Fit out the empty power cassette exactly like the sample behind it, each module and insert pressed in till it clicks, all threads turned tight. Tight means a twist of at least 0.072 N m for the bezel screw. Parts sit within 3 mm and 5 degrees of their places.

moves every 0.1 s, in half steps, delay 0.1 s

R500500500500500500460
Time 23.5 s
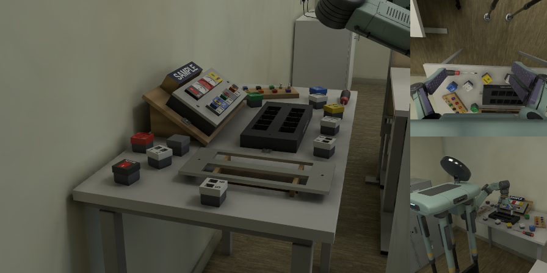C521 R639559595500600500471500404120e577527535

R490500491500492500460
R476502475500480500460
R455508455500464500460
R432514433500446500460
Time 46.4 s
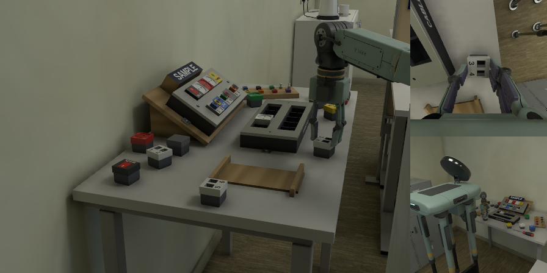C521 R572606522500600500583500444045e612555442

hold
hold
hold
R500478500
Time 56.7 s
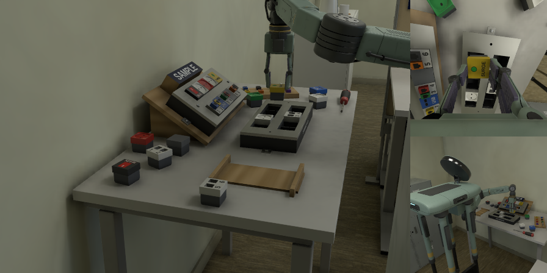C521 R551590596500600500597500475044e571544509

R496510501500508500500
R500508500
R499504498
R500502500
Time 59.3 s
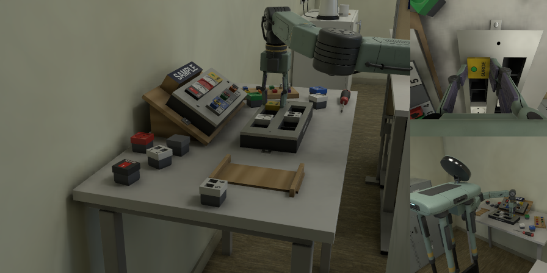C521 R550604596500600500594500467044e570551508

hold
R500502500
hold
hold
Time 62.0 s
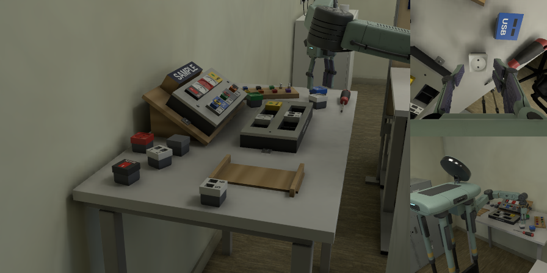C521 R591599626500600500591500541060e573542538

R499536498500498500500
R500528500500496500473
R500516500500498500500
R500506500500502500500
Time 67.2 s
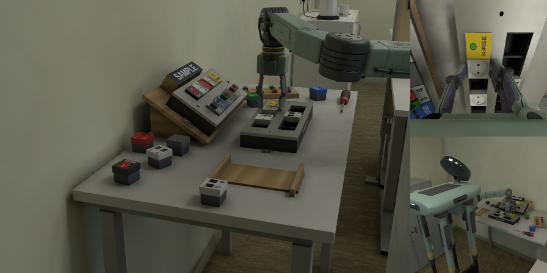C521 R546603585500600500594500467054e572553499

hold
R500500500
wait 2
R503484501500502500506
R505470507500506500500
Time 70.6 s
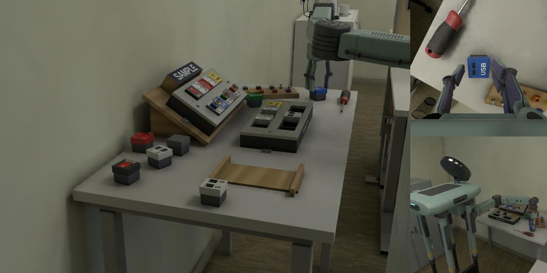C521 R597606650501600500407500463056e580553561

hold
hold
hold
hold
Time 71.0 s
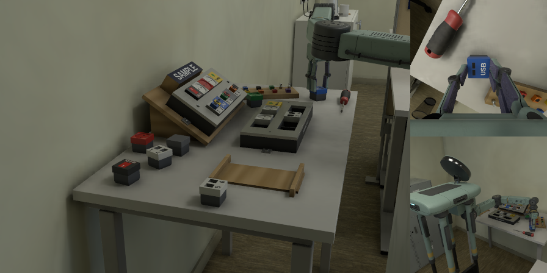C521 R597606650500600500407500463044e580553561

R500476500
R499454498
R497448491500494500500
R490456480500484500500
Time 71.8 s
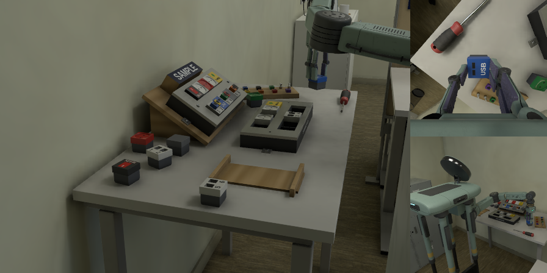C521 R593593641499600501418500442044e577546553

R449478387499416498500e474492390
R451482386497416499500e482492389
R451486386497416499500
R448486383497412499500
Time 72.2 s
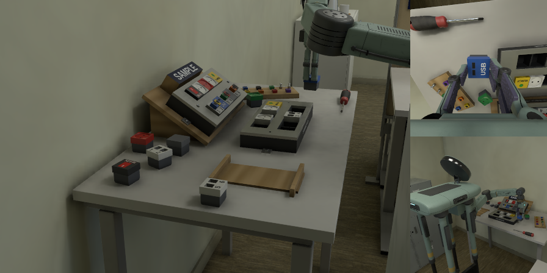C521 R582588617499600501466501406044e571544529

R448490385499412498500
R448494385499414498500
R448496383497412499500
R448496383497412499500
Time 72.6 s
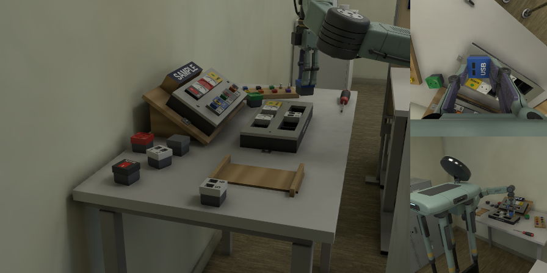C521 R571586593500600501529501404044e573541503

R452502388500416500500
R452508390500420500500
R459512408498432501500
R466516427497444499500
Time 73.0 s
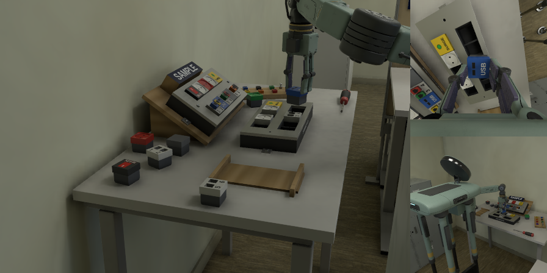C521 R561587569500600501579501439044e580540481

R478518453498464501500
R488518473500480500500
R495516487500490500500
R498514494
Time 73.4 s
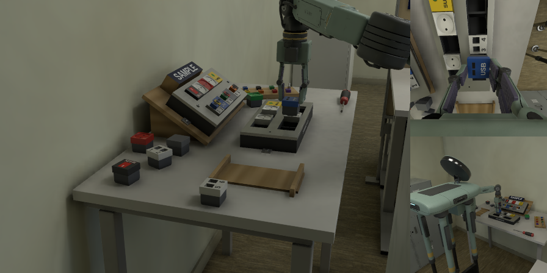C521 R556590557500600500594500465044e585540472

R499510498
R500506500
hold
hold
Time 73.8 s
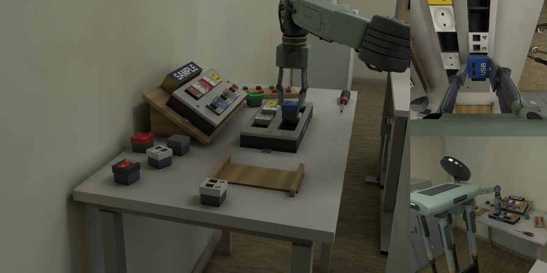C521 R555592557500600500594500467044e585541472

hold
R500512500
R500526500
R500536500
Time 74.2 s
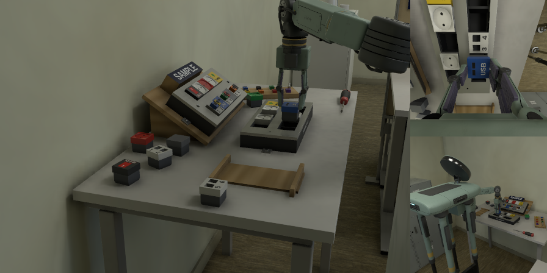C521 R556594557500600500594500466044e585542472

R500538500
R500536500
R500536500
R500532500
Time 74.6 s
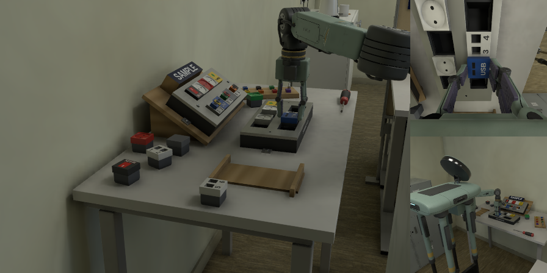C521 R555602557500600500594500466044e584545471

R500526500
R500522500
hold
hold
R500508500
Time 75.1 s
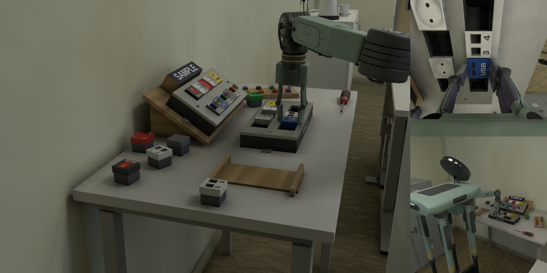C521 R555604557500600500594500466044e584547471

R500496500
R500494500
hold
hold
R500496500500498500510
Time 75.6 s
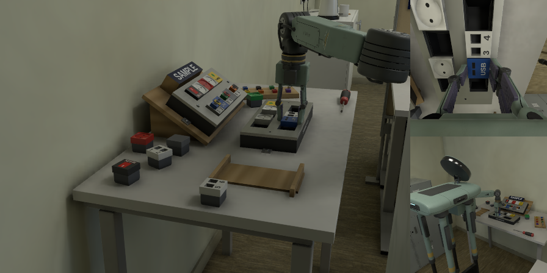C521 R555604557500600500594500466044e584547471

R500498500
hold
hold
hold
R500500500
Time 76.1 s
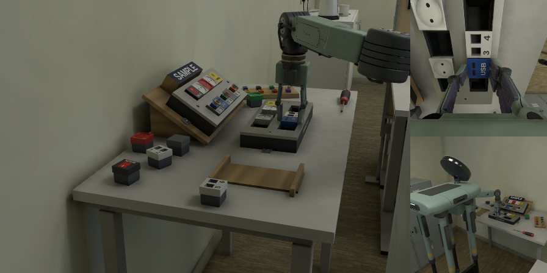C521 R555604557500600500594500467048e584547471

hold
hold
hold
R499482496500500500506
R493464488
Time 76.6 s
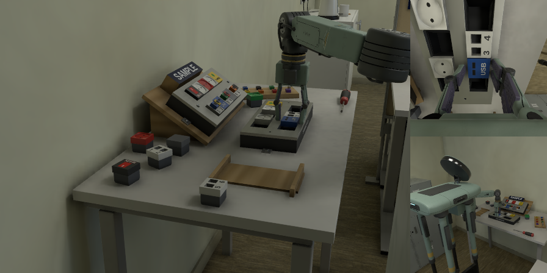C521 R555604557500600500594500467054e584546471

R476456460
R459464430500502500500
R443470406
R437476395
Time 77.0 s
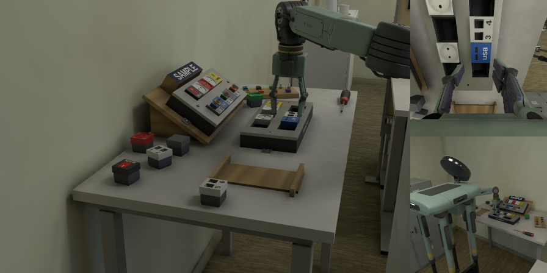C521 R551596549500600500594500467060e588544466

R438482391
R438486391498502501500
R435488388
R436492392
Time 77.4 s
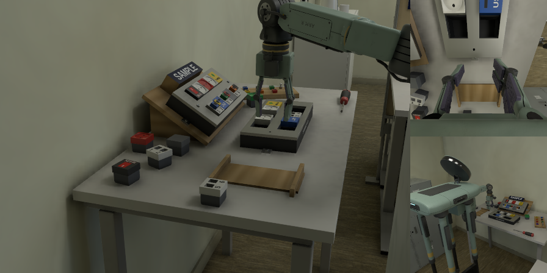C521 R537592526500600501594500466060e595544457

R435496390
R435498388498502501500
R435498388
R435502390
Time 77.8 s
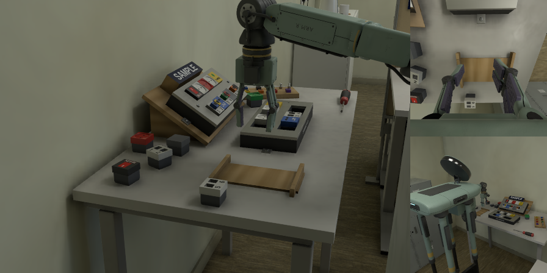C521 R524590502500600500594500465060e599545454

R433506390498502501500
R434510392
R436516398
R443524404
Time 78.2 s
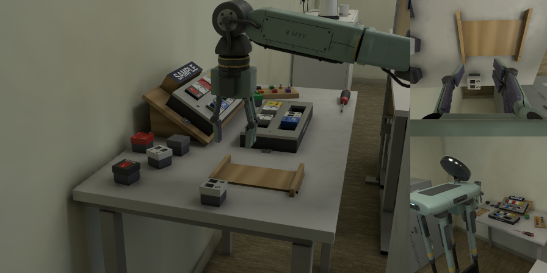C521 R510591479501600501593499464060e596545456

R458530433
R473532457
R485524482499502503500
R494516496
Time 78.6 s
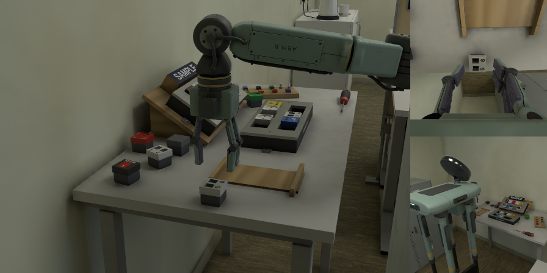C521 R501597463501600501593499464060e590548462

hold
hold
hold
R498520501
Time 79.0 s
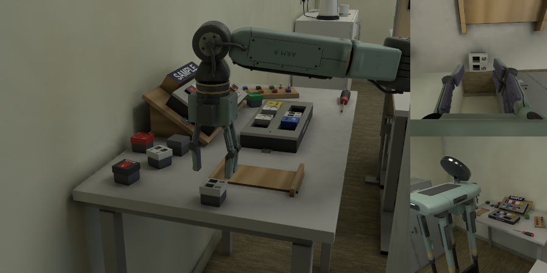C521 R501599462500600500593500463060e590549462

R496538501
R498540501
R498528501498498501473
R500514500498500501500
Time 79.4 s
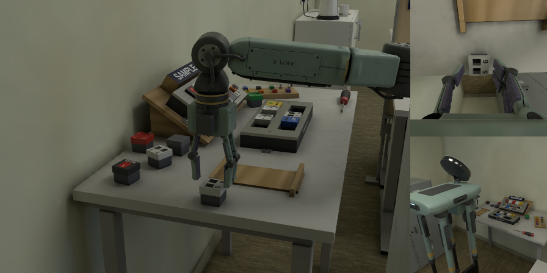C521 R500604462500600500593500463060e590552462

R500504500500502500500
R500500500
hold
hold
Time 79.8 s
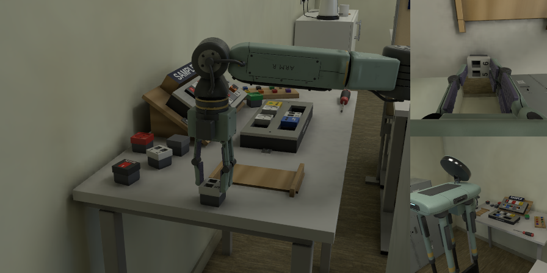C521 R500606462500600500593500463045e590553461

hold
R500476500
R501452502
R508438516
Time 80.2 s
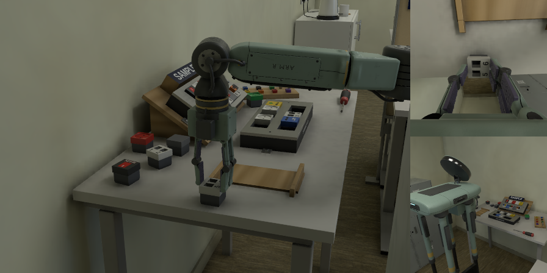C521 R500605462500600500593500463044e590552461

R520444537
R536454568
R550458594e526488473
R558466611e522490479
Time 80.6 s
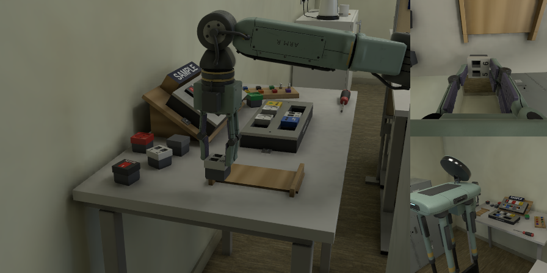C521 R504593470499600499593500463044e593546459

R560474614501498497500
R561478618
R562480620
R562484620502498499500e502464510
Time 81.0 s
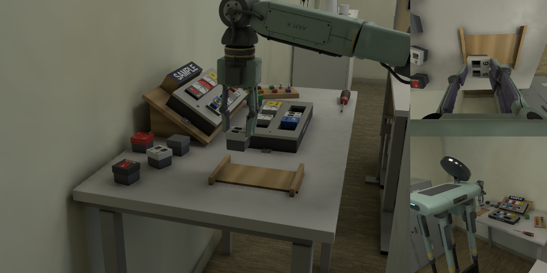C521 R516587494499600499593500463044e597544456

R561486618e499458515
R562488620
R560490616
R560494616
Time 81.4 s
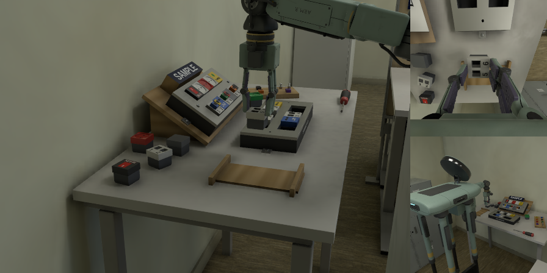C521 R530584519499600499593500464044e596537459

R563494622502498499500
R562496620
R562498620
R559500617502498499500e459502562
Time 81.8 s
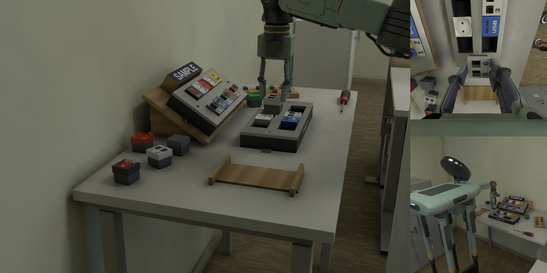C521 R543583543499600499594500465044e590533468

R560504616
R561510618
R560512614
R554518606
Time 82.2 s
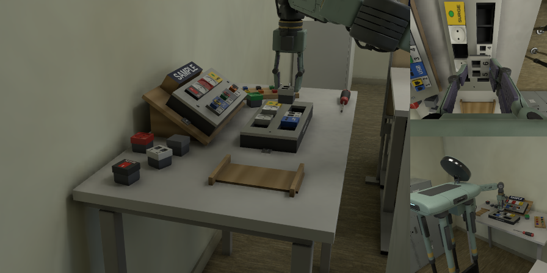C521 R556584568500600499594500466044e582532483

R547524591502498499500
R536528568
R520528537
R508522516
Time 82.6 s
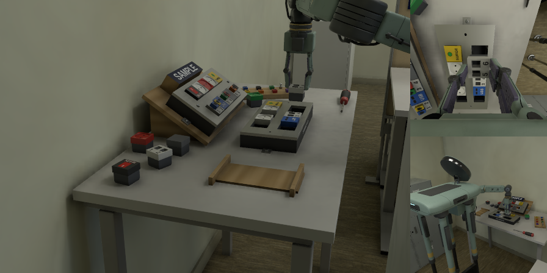C521 R566589588500600499594500467044e576532498

R502518506
R501510502
R500506500
hold
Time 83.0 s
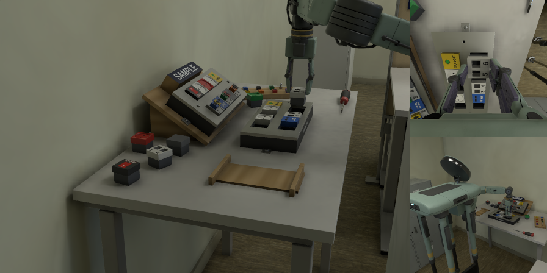C521 R567593590500600500594500467044e575534500

hold
hold
R499510496
R499522496
R499534496
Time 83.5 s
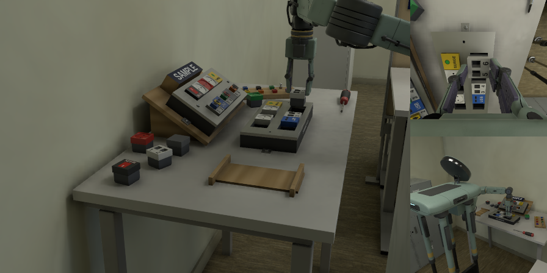C521 R567593590500600500594500467044e575534500

R500538500
R500538500
R499536498
R500532500
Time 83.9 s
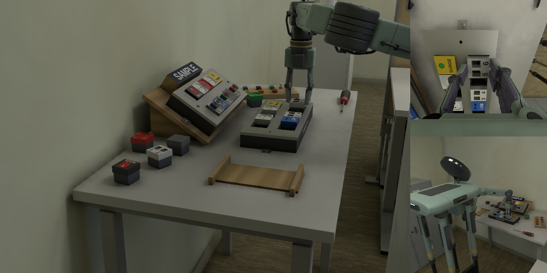C521 R567601590500600500594500467044e574537500

R500528500
R497522499
hold
hold
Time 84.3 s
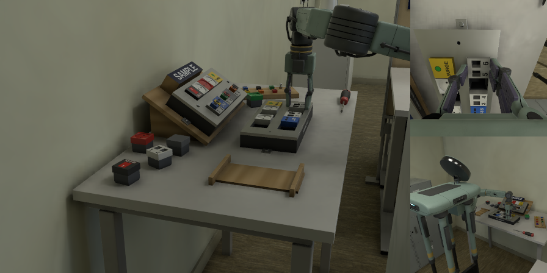C521 R567604590500600500594500467044e574539500

R497510499
R497498499
R497496499
R497494499
hold
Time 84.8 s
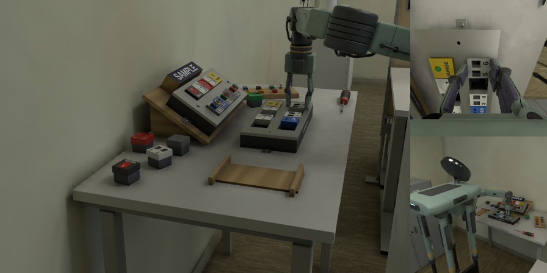C521 R567604590500600500594500467044e574539499

hold
R497498499500502500510
hold
R499500498500500500500
hold
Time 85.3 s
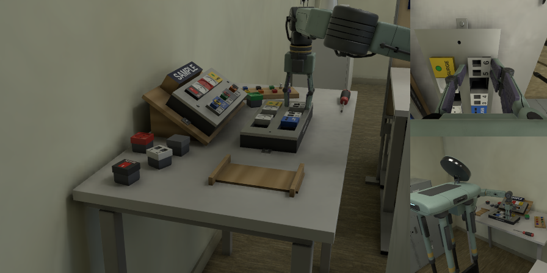C521 R567604589500600500594500466055e574539499

hold
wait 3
R500476500
R500450500
R498422501
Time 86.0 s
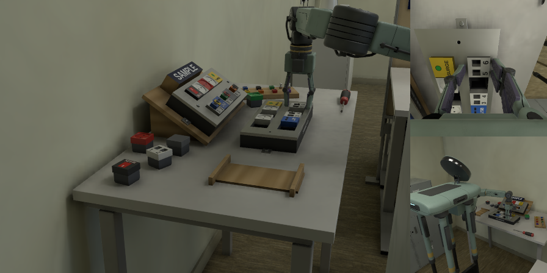C521 R567602589500600500594500466055e574538499

R500406500
R501416502
R501442502
R500468500
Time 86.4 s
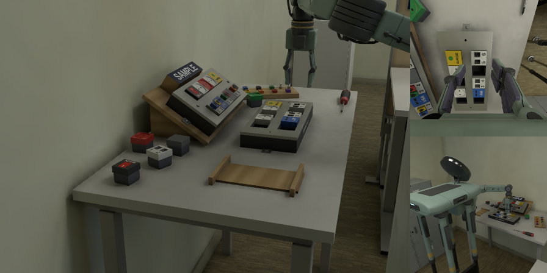C521 R567585589500600500594500467055e577530500

hold
hold
hold
B504500501
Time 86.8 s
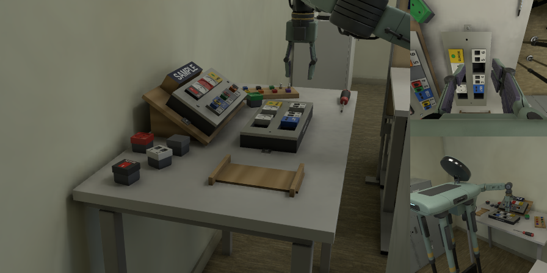C521 R567581589500600500594500467055e577528500

B515500506
B530501512
B545502517
B555502520
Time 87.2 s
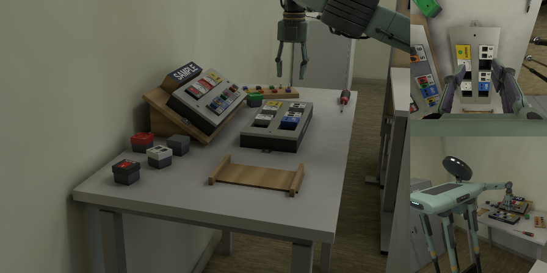C521 R557580588500600500595500469055e572528499

B559502522
B556502521
B547502518
B536502514
